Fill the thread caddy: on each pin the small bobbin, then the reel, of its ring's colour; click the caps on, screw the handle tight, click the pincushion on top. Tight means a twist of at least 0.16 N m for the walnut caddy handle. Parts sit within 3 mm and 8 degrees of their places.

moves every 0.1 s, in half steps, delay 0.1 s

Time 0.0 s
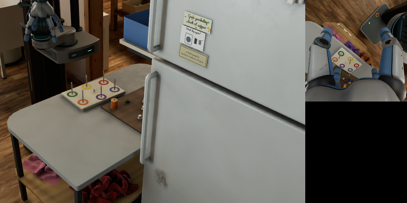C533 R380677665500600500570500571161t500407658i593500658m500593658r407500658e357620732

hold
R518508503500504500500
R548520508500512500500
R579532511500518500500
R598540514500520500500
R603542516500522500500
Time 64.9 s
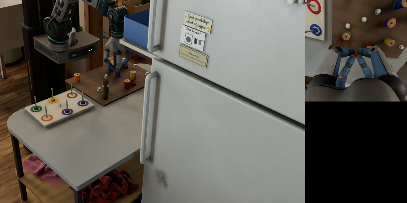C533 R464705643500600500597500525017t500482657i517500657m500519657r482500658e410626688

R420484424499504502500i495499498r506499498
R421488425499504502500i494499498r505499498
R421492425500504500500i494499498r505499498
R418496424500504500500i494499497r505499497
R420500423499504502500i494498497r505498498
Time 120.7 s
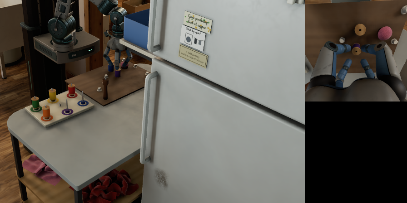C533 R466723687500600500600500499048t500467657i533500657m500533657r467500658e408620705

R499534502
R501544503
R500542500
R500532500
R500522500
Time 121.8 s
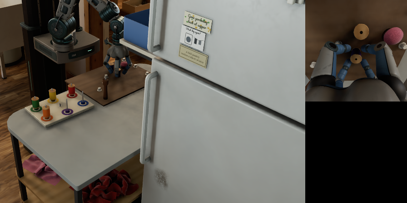C533 R466734688500600500600500500046t500468657i532500657m500532657r468500658e414622703

Rt500505500i495500500m500495500r505500500
Rt500505500i495500500m500495500r506500500
Rt500505500i495500500m500495500r505500500
Rt500505500i495500500m500495500r506500500
Rt500505500i495500500m500495500r506500500
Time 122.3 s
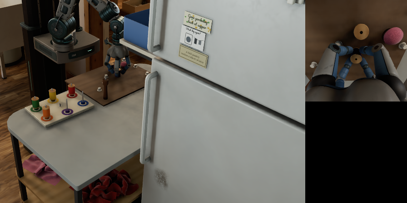C533 R466734688500600500600500500030t500476658i524500658m500525658r476500658e414622703

Rt500501500i495500500m500499500r501500500
Rt500503499i496500498m500496498r505500498
Rt500506497i492500496m500491496r509500495
R499490497r510500495
R496470494i492500496
R486458475
R473456447m500491496
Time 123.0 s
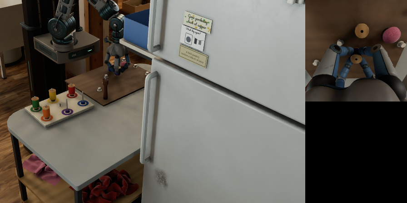C533 R465728686500600500600500500027t500478657i523500657m500524657r477500657e410620703

R461460423i491500496m500490496r510500496
R454470412t500506497r511500495
R451476409t500507497i489500495m500489495r512500495
R450480406t500507497i488500495m500488495
R451480404
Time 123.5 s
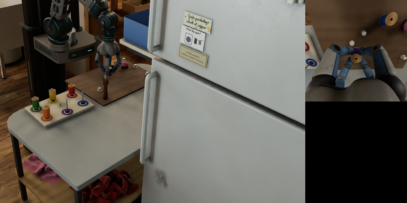C533 R454720663500600501600500500026t500478657i523500657m500523657r477500657e401620698

R450480406e479510466
R452480407
R452480407
R453480405
R452480407
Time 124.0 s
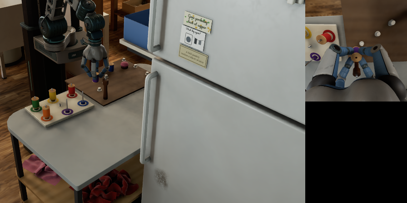C533 R441715638500600501600500500026t500478657i522500657m500523657r477500657e397623689

R450480406
R450480406
R450480406
R452480407
R454482408
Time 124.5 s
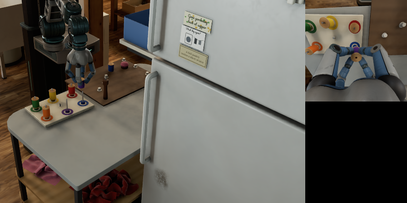C533 R427709613500600501600500500026t500478657i522500657m500523657r477500657e396629676

R453484409
R460490420
R470502439
R482514463
R493524485
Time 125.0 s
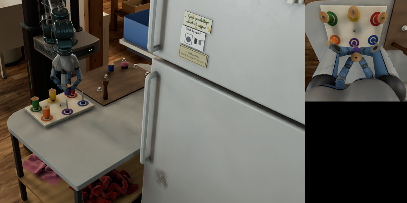C533 R418709595500600501600500500026t500478657i522500657m500523657r477500657e396638663

R500522496
R502512501
R500504500
hold
hold
R500508500
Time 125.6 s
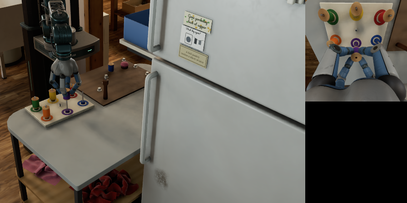C533 R418712595500600500600500500026t500478657i522500657m500523657r477500657e396639663

R499516502
R499520502
R500522500
R500536500
R500548500
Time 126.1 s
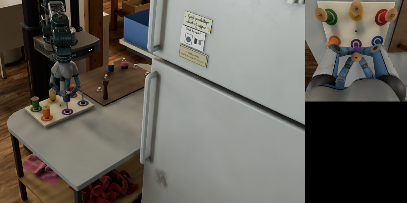C533 R418717595500600500600500500026t500478657i522500657m500523657r477500657e396640662

R500550500
R500546500
R502536501
R500522500e495510496
R500514500
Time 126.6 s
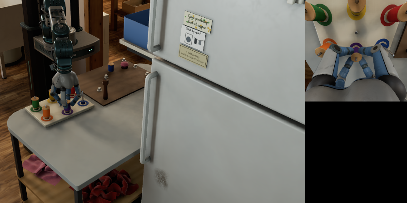C533 R418727595500600500600500500026t500478657i522500657m500523657r478500657e396642660

hold
hold
R500508500t500503499i494500498m500494498r506500498
R500502500t500501500i499500500m500501500r499500500
R500500500t500498500i502500500m500502500r498500500
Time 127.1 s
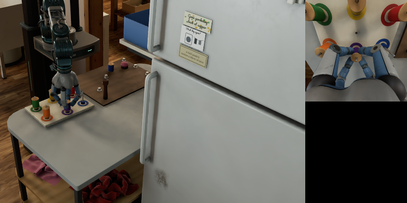C533 R418727595500600500600500500027t500478657i523500657m500523657r477500657e395642660

R502492501t500496500i504500500m500504500r496500500
R501466503t500491500i509500500m500508500r491500500
R502436505t500491500m500508500
R506422519t500494500m500505500
R512428535500498500500r498500500
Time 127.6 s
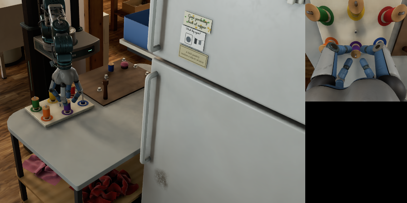C533 R418718596500600500600500500045t500468657i531500658m500532657r468500658e395638664

R521454557
R525480574502498501500
R532498589502498501500
R537504600502496501500
R539506607
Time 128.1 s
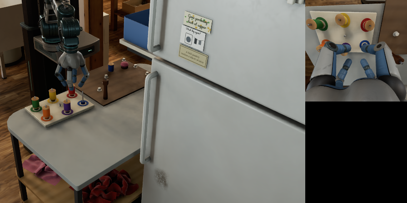C533 R425711614500600500600500501047t500467657i533500658m500533657r467500658e394627679

R539506607502496501500
R539508607e486476559
R539508607501496498500
R537506606
R539506607503496499500
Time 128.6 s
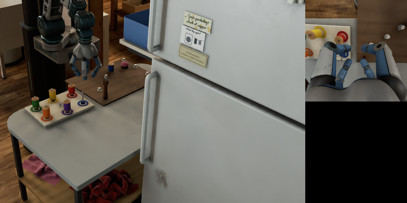C533 R435712642500600499600500504047t500467657i533500658m500533657r467500658e391620695

R539508605
R539508605502498501500
R539506607502498501500
R539506607502496501500
R537506604502496501500
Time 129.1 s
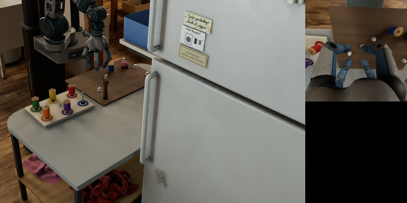C533 R445714670500600499600500507047t500467657i533500658m500533657r467500658e389618706

R537508604503496499500
R537510600
R533510594502498501500
R528514577502498501500
R523520558
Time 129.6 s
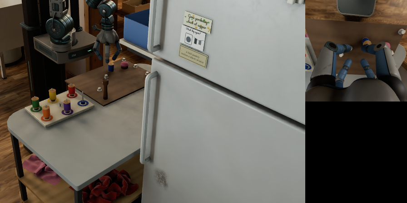C533 R454717696500600499600500509047t500467657i533500658m500533657r467500658e392618709

R511526532
R504528512500498500500
R499520502
hold
hold
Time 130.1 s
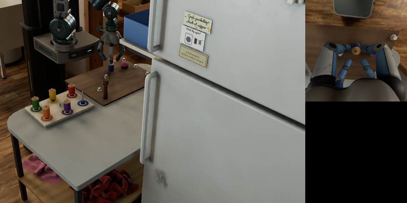C533 R456723702500600499599500510047t500467657i533500658m500533657r467500658e397618709

hold
R500518500
R497534501
R497542501
R499540502
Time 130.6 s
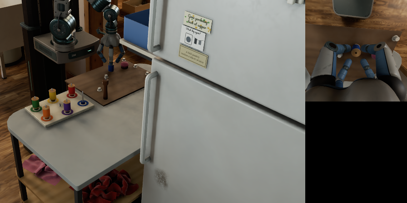C533 R456727702500600500599500510047t500467657i533500658m500533657r467500658e400618709

R500534500
R500522500
R498510499
hold
hold
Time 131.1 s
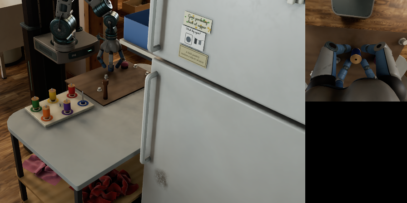C533 R456734702500600500599500510047t500467657i533500658m500533657r467500658e404618709

R500500500
hold
Rt500504500i495500500m500495500r506500500
hold
Rt500504500i495500500m500495500r506500500
Rt500504500i495500500m500495500r506500500
Rt500504500i495500500m500495500r506500500
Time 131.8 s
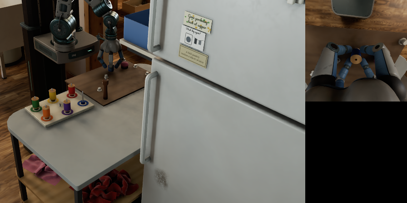C533 R456734702500600500599500510036t500472657i527500658m500527657r474500658e404618709

Rt500504500i495500500m500495500r506500500
Rt500504500i495500500m500495500r506500500
Rt500504501i499500500m500499500r501500500
Rt500501499i496500498m500497498r504500498
Rt500503498i491500496m500492496r509500495
Rt500506496i487500494m500487494r514500493
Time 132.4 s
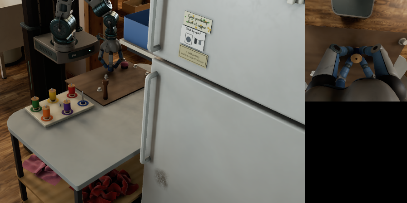C533 R456734702500600500599500510029t500476657i524500658m500523657r478500658e404618709

Rt500507497i486500494m500487495r514500494
hold
Rm500488495
R499490497
R498472493
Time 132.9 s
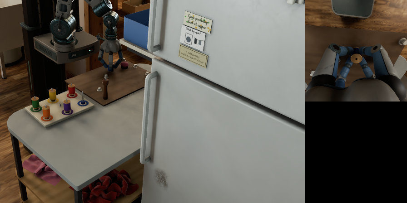C533 R456733702500600500599500510027t500477657i523500658m500523657r479500658e404618709

R493458474
R485454445
R479458419
R476466405
R474474400
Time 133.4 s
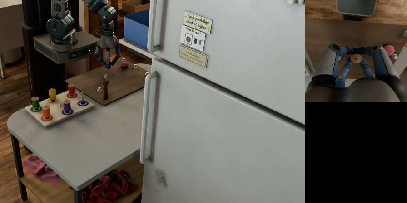C533 R452722687500600500599500510027t500477657i523500658m500523657r479500658e395618707

R474476400
R474478400
R474478400
R472478399e499508463
R472476399e500510460
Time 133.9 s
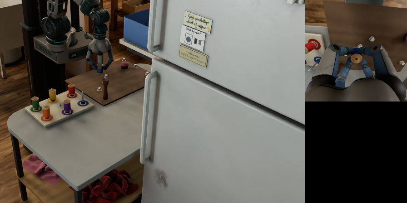C533 R445716660500600500599500510027t500477657i523500658m500523657r479500658e394619700

R472476399e505512459
R475478398
R474478398
R474478400
R473478402
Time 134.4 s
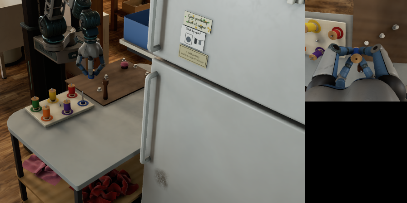C533 R437710633500600500599500510027t500477657i523500658m500523657r479500658e396623688

R475478403
R478486417
R485500439
R492514465
R497524484
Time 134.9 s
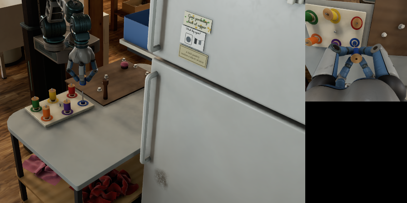C533 R432708615500600500599500510027t500477657i523500658m500523657r479500658e398629676

R500524496
R500514500
hold
hold
R499508502
R499518502
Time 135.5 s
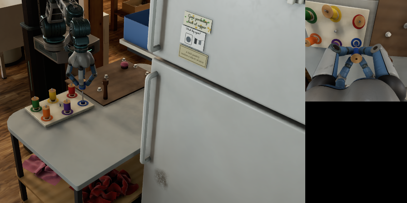C533 R432712614500600500599500510027t500477657i523500658m500523657r479500658e398630676

R502522501
R502522501
R500534500
R500548500
R500552500
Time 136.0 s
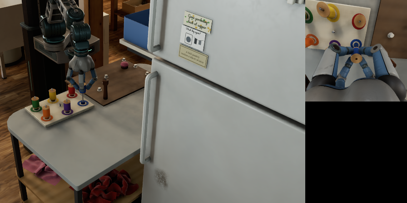C533 R432719614500600500599500510027t500477657i523500658m500523657r479500658e399631674

R500546500
R499534502
R500522500
R500512500
hold
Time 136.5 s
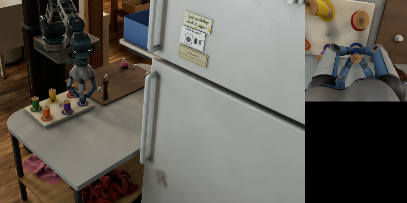C533 R432729614500600500599500510027t500477657i523500658m500523657r479500658e401633671

hold
R500500500t500504498i490500495m501491496r510500495
R500498500t500502500i496500499m500497499r503500499
Rt500499500i501500500m500501500r499500500
R500492500t500497500i503500500m500503500r497500500
R499466502t500495500i505500500m500505500r495500500
R501436503t500493500i507500499m500507499r491500499
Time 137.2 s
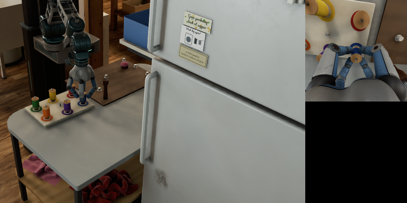C533 R432726614500600500599500510034t500473657i526500658m500526658r475500658e400632672

R505416510500502500500t500497501i505500500m500505500r494500500
R510414519t500499500i502500500
R516436536502504501500r499500500e490480532
R522462553502508501500e492482538
R529488575502512501500e496478545
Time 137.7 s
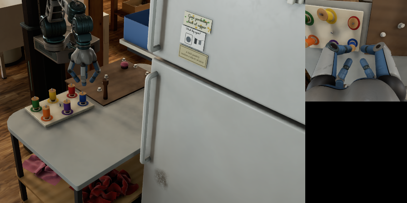C533 R435708621500600500600500506042t500470657i531500658m500530657r469500658e398626681

R540508592500512500500
R542528597500512500500
R538542591502512501500
R531554576503510499500
R525556559503508499500
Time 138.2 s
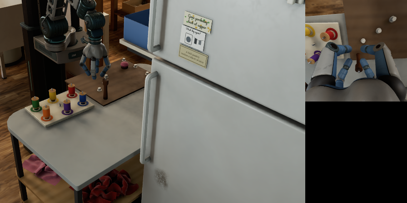C533 R445716644500600499600500496042t500470657i531500658m500530657r469500658e399622692

R513548533
R505538510500502500500
R502522501
R500508500
R500502500
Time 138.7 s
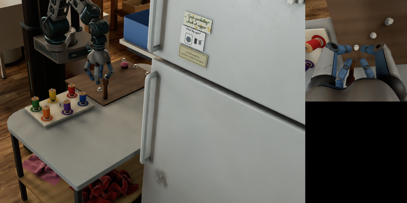C533 R447724649500600500600500493042t500470657i531500658m500530657r469500658e402623691

hold
hold
hold
R500518500
R500536500
R500546500
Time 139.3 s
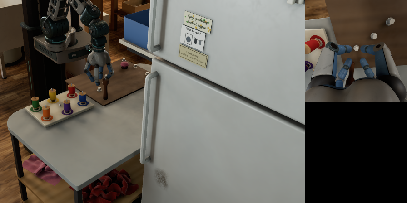C533 R447728649500600500600500493042t500470657i531500658m500530657r469500658e403624690

R500546500
R500536500
R500524500
R500512500
hold
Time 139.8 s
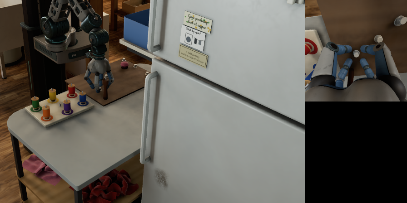C533 R447737649500600500600500493042t500470657i531500658m500530657r469500658e406626687

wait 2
Rt500504501i494500500m500495500r506500500
hold
Rt500505500i494500500m500495500
Rt500506500i494500500m500495500r506500500
Rt500506500i494500500m500495500r506500500
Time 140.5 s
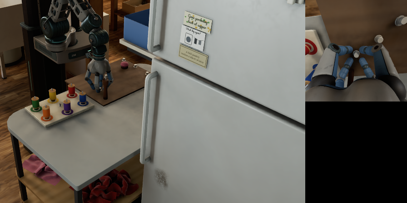C533 R447737649500600500600500493032t500475658i525500658m500526658r475500658e406626687

Rt500506500i494500500m500495500r506500500
Rt500506500i494500500m500495500r506500500
Rt500506500i494500500m500495500r506500500
Rt500506500i494500500m500495500r506500500
Rt500506500i494500500m500495500r506500500
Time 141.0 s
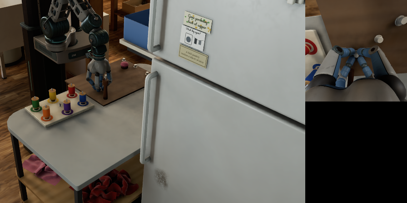C533 R447737649500600500600500493015t500484658i516500658m500518658r484500658e406626687

Rt500501499i499500499m500497500r501500499
Rt500504497i494500496m500495497r506500496
Rt500507496i489500494m500490495r511500494
Rt500508496i487500493m500489493r513500493
Ri488500494m500489494r512500494
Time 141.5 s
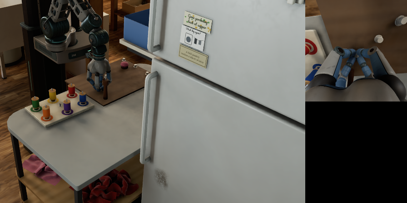C533 R447737649500600500600500493011t500487657i514500658m500517658r485500658e406626687

hold
hold
Rt500506497
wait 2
R498482499
R497450497
R490430486
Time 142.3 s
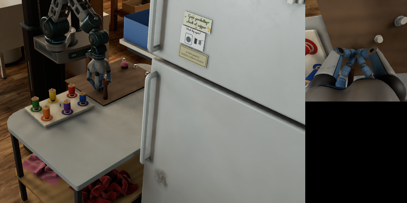C533 R447734648500600500600500493010t500487657i514500658m500516657r485500658e404624689

R481430471
R465444450
R449456431
R438468416
R434474409
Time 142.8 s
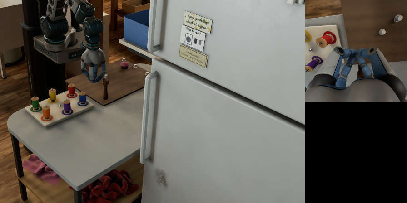C533 R438719636500600500600500493010t500487657i514500658m500516657r485500658e397623687

R435478407
R435480407
R434482409e479528449
R432484408
R432486408
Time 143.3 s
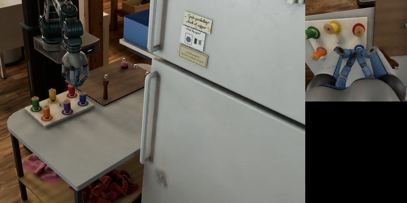C533 R421713612500600500600500493010t500487657i514500658m500516657r485500658e392630674

R435488407
R437490407
R438492410
R444498421
R456506436
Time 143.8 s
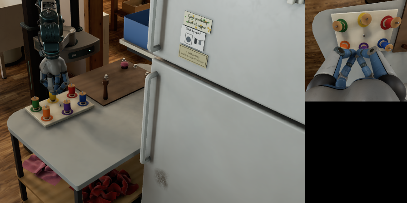C533 R403710588500600501600500493010t500487657i514500658m500516657r485500658e389644657

R471516457
R491526479
R500524496
R500512500
hold
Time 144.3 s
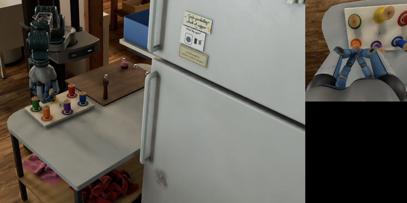C533 R398715581500600500600500493010t500487657i514500658m500516657r485500658e388651652

hold
R502500501
hold
hold
R500510500
